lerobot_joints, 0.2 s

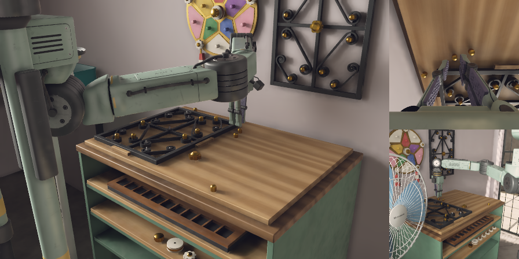R joints 40 94 -88 75 94 -93 -53, 836 -24 63, 0 0 -100, -100 2 0, 24. Torso joints 621. Base. Camera -136 -697 477, 70 62 -36, 66 -75 -2
{"j1.pos": 40.1, "j2.pos": 94.1, "j3.pos": -87.8, "j4.pos": 75.3, "j5.pos": 93.7, "j6.pos": -93.2, "j7.pos": -53.5, "grip.pos": 20, "t1.pos": 620.6, "forward.pos": 0.0, "left.pos": 0.0, "turn_left.pos": 0.0}

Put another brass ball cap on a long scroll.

{"j1.pos": 40.2, "j2.pos": 94.0, "j3.pos": -87.8, "j4.pos": 75.6, "j5.pos": 93.4, "j6.pos": -93.0, "j7.pos": -53.3, "grip.pos": 20, "t1.pos": 620.6, "forward.pos": 0.0, "left.pos": 0.0, "turn_left.pos": 0.0}
